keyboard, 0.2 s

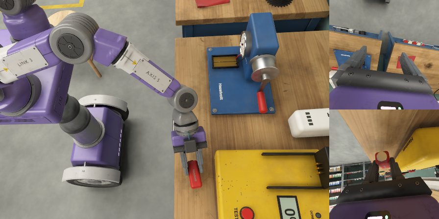R 12 750 172, 11 71 -70, 99 0 15, 34. L -91 537 756, 0 100 0, 2 0 100, 94. Camera 1698, -9 89 44, 100 10 0

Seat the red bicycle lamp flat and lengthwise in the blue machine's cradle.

R> d3 r4 w44 q8 x10
